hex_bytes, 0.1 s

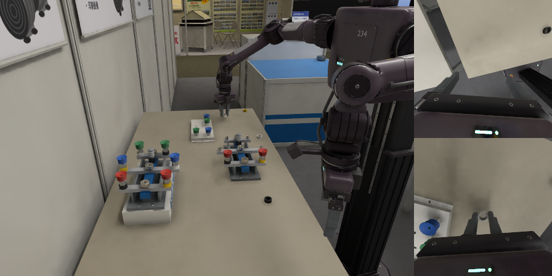R 87 574 1492, 0 100 0, 91 0 42, 24. L 256 419 484, 0 100 0, 30 0 95, 110. Base. Camera 609, -1 44 90, 100 2 0

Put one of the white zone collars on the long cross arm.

6D57CD7A9800800800FFF800800800800800800000800800800
